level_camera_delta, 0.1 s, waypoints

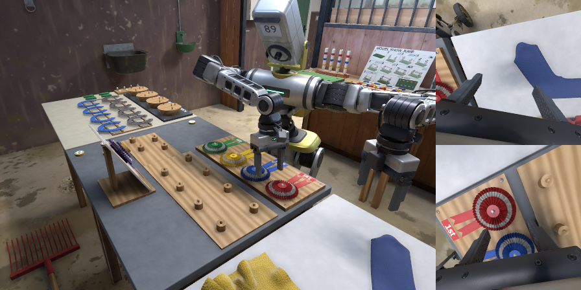R 163 454 724, 6 99 -13, -90 0 -43, 71. L 394 406 541, 0 100 -1, 23 -1 -97, 95. Base. Camera 537, 0 45 89, 100 0 0

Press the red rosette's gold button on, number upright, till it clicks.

R445500527497506499500 L500500500 B500500500
